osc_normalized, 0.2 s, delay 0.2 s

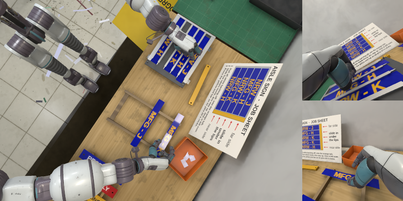R 804 -104 74, -2 61 -79, 100 5 1, 27, tips 21 25 153, 22 91 155, 9 54 93. L 683 332 86, 61 -1 -79, -79 -1 -61, 0, tips 30 -53 100, 26 -57 153, 8 -54 93. Base. Camera 670 -19 1041, -4 6 -100, 83 55 0

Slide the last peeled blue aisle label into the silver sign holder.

[0.000, 0.000, 0.000, 0.000, 0.000, 0.000, 0.54, 0.000, 0.000, 0.000, 0.000, 0.000, 0.000, 0.000, 0.000, 0.000, 0.002, -0.204, 0.008, 0.000, 0.000, 0.000, 1.00, 0.000, 0.000, 0.000, 0.000, 0.000, 0.000, 0.000, 0.000, 0.000, 0.000, 0.000, 0.000]
